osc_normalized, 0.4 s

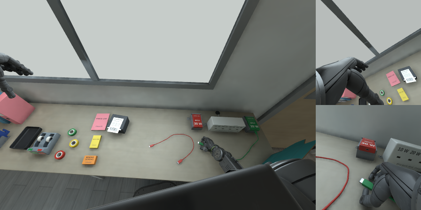R 348 -369 -1, 23 36 -91, 84 -54 0, 16, tips 14 20 90, 14 59 92, 6 37 59, -9 35 52, -19 34 46. L 467 326 587, 0 0 -100, -100 0 0, 81, tips 13 10 103, 18 -89 104, 3 -90 105, -11 -90 102, -24 -88 86. Base. Head -12 52. Camera 125 -15 819, 60 -13 -79, -21 -98 0

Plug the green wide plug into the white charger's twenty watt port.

[-0.010, -0.015, -0.003, -0.003, -0.012, -0.014, 0.65, 0.000, 0.006, 0.000, 0.000, 0.000, 0.000, -0.006, 0.000, 0.012, 0.001, -0.003, 0.013, 0.004, -0.006, 0.017, 0.000, 0.000, 0.000, 0.000, 0.000, 0.000, -1.00, 0.000, 0.000, 0.000, 0.000, 0.000, 0.000, 0.000, 0.000, 0.000, 0.000, 0.000, 0.000, 0.000, 0.000, 0.000, 0.000, 0.000, 0.000, 0.000, 0.000]
